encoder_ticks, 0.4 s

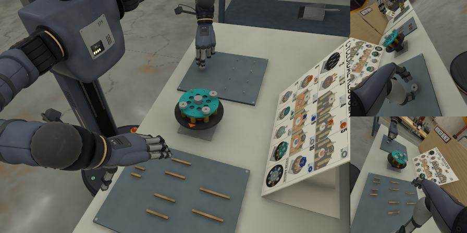R joints 112 65 -101 78 128 -80 -56, 539 -359 192, 0 0 -100, 34 94 0, 96, tips 15 -26 115, 21 119 115, 4 121 117, -12 121 113, -28 117 92. L joints 88 82 -93 128 100 -51 -24, 395 238 47, 0 0 -100, -43 90 0, 30, tips 15 -24 124, 24 -69 125, 7 -70 125, -10 -40 66, -21 -39 60. Torso joints 637. Base. Camera 830 -570 707, -41 55 -73, 85 51 -9
3326,2784,901,2941,3505,1137,1410,96,15,-26,115,21,119,115,4,121,117,-12,121,113,-28,117,92,3047,2980,990,3507,3190,1465,1779,30,15,-24,124,24,-69,125,7,-70,125,-10,-40,66,-21,-39,60,637,0,0,2048

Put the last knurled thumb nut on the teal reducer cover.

3326,2784,901,2941,3504,1137,1410,96,15,-26,115,21,119,115,4,120,117,-12,121,113,-28,117,92,3043,2978,988,3506,3184,1468,1781,31,15,-24,124,24,-70,125,7,-70,126,-10,-40,66,-21,-40,59,637,0,0,2048
